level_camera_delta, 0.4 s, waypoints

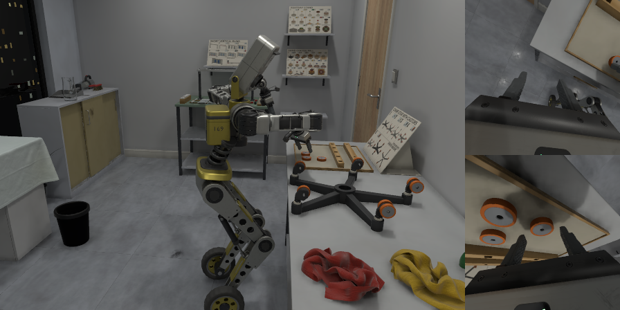R 407 587 1925, 40 87 30, -61 0 79, 68. L 253 452 2217, 37 93 4, 12 0 -99, 62. Base. Camera 634, 0 31 95, 100 0 0

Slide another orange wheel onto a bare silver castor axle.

R507520505501500500460 L501500500 B500500500
